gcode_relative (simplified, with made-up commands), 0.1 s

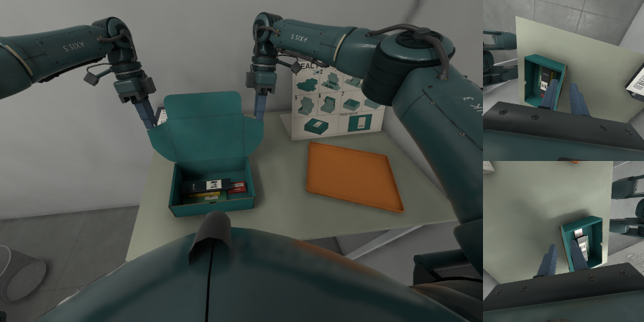R 560 -116 218, -28 10 -95, -96 1 28, 26. L 561 201 218, -29 -10 -95, 96 2 -29, 24. Base. Head -7 50. Camera 106 -9 548, 64 -8 -76, -12 -99 0

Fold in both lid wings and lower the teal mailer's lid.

T1 G91 G1 X-2.7 Y1.0 Z-8.0 A-0.9 B0.0 C0.3 S18.5
T2 G91 G1 X-2.4 Y-1.2 Z-8.3 A0.9 B0.0 C-0.2 S20.7
